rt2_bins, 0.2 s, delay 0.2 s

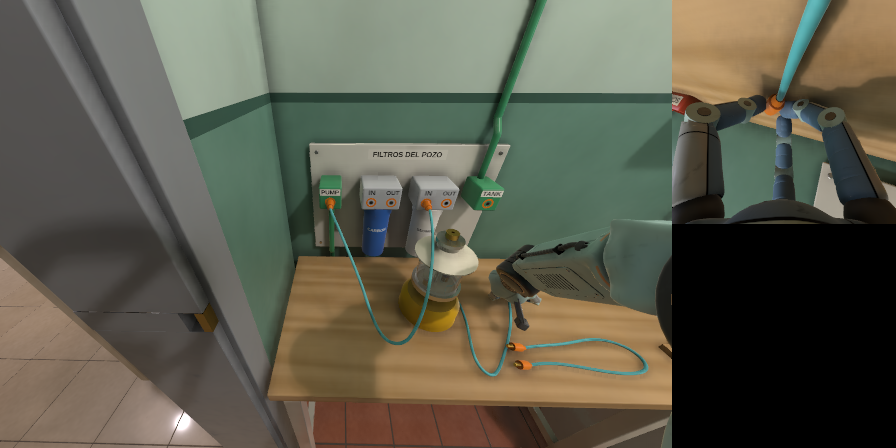R 539 -244 15, 46 -42 -78, 66 75 -2, 15, tips 0 -29 144, 8 -1 143, -9 5 147. Base. Camera 111 213 523, 82 3 -57, 4 -100 0

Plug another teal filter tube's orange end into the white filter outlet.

0 128 128 128 128 128 129 229 128 126 129 128 128 128 128 128 128 128 128 128
